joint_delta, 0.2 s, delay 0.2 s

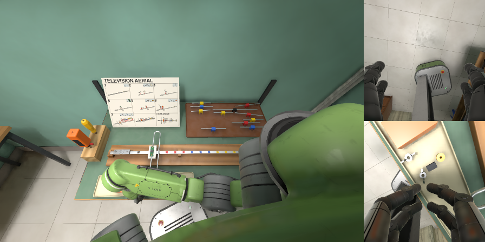R joints -56 -36 82 56 132 132 -121, 270 88 56, -3 -4 -100, 63 -78 1, 8, tips 19 -12 147, 18 12 147, -18 12 146, -18 -12 146. L joints 100 -35 86 64 64 -153 127, 19 541 134, 0 0 -100, 96 -28 0, 126, tips 18 74 147, 18 -74 147, -18 -74 147, -18 74 147. Torso joints 781. Base. Head -25 55. Camera 95 -28 757, 52 -24 -82, -42 -91 0

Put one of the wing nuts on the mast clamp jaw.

R496497496504509489503501t500499500i500501501m500501501r500499501 L500499501500501499500500
